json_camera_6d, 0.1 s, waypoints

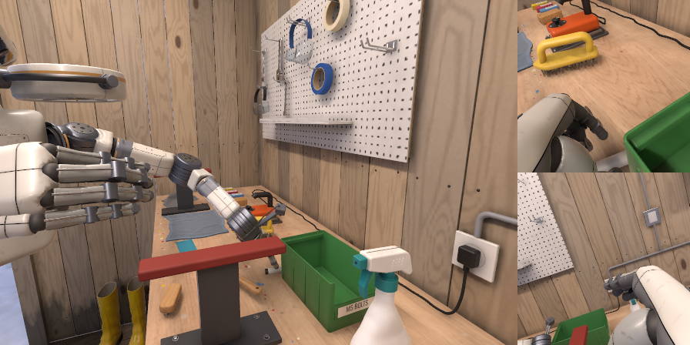R -184 19 305, 29 22 93, 92 -33 -21, 96, tips 15 -12 123, 21 106 124, 4 106 125, -13 107 122, -28 104 102. L 44 264 808, 45 86 24, 17 19 -97, 22, tips 15 -21 124, 15 -72 125, 6 -44 75, -10 -40 66, -22 -39 60. Camera 1342, -2 -98 -20
{"right": {"position": [-0.184, 0.019, 0.305], "rotation": [-0.265, -0.916, 0.300, 0.920, -0.334, -0.207], "gripper": 0.096, "thumb": [0.015, -0.012, 0.123], "index": [0.021, 0.106, 0.124], "middle": [0.004, 0.106, 0.125], "ring": [-0.013, 0.107, 0.122], "little": [-0.028, 0.104, 0.102]}, "left": {"position": [0.044, 0.264, 0.808], "rotation": [0.876, -0.479, 0.059, 0.167, 0.186, -0.968], "gripper": 0.022, "thumb": [0.015, -0.021, 0.124], "index": [0.015, -0.072, 0.125], "middle": [0.006, -0.044, 0.075], "ring": [-0.010, -0.040, 0.066], "little": [-0.022, -0.039, 0.060]}}

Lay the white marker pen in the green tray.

{"right": {"position": [-0.184, 0.019, 0.305], "rotation": [-0.265, -0.916, 0.300, 0.919, -0.334, -0.208], "gripper": 0.096, "thumb": [0.015, -0.012, 0.123], "index": [0.021, 0.106, 0.124], "middle": [0.004, 0.106, 0.125], "ring": [-0.013, 0.107, 0.122], "little": [-0.028, 0.104, 0.102]}, "left": {"position": [0.047, 0.270, 0.809], "rotation": [0.876, -0.479, 0.059, 0.167, 0.187, -0.968], "gripper": 0.021, "thumb": [0.015, -0.021, 0.124], "index": [0.015, -0.072, 0.126], "middle": [0.006, -0.043, 0.075], "ring": [-0.010, -0.040, 0.065], "little": [-0.021, -0.039, 0.059]}}
